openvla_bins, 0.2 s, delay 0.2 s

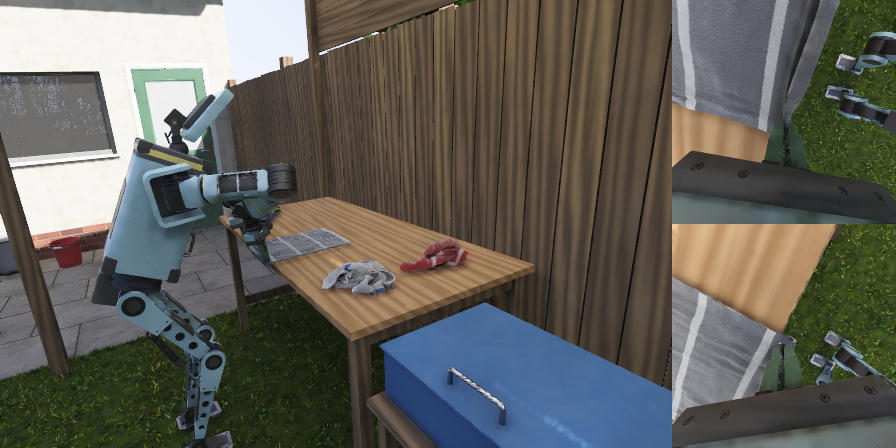R -286 129 1553, 28 90 33, -35 42 -84, 4. L -410 73 1768, 18 92 33, -86 31 -41, 4. Base. Camera 776, -6 -96 -28

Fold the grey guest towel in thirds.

126 128 127 128 128 128 65 126 127 127 128 128 128 66 128 128 128
